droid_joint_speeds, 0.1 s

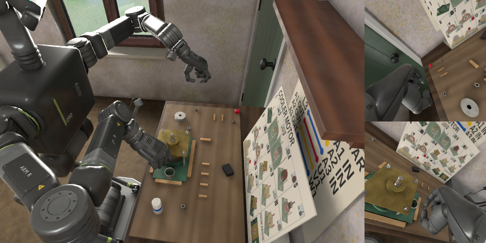R joints 98 34 -97 134 55 -97 109, 378 -94 104, -1 0 -100, 99 -17 0, 2, tips 18 34 106, 18 58 108, 6 44 68, -10 41 60, -22 40 55. L joints 100 68 -89 120 66 -75 58, 468 284 164, 0 0 -100, -100 -6 0, 9, tips 17 -30 106, 18 -64 108, 6 -43 74, -10 -40 66, -22 -39 59. Torso joints 290. Base. Camera 546 -530 744, -13 70 -70, 99 15 -3

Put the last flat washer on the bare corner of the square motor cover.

[0.09, -0.37, 0.10, -0.07, 0.21, -0.17, 0.25, 1.00, 0.000, 0.000, 0.000, 0.000, 0.000, 0.000, 0.000, 0.000, 0.000, 0.000, 0.000, 0.000, 0.000, 0.000, 0.000, 0.00, -0.01, 0.00, 0.00, 0.00, -0.01, 0.00, 0.91, 0.000, 0.000, 0.000, 0.000, 0.000, 0.000, 0.000, 0.000, 0.000, 0.000, 0.000, 0.000, 0.000, 0.000, 0.000, -0.001, 0.000, 0.000, 0.00]
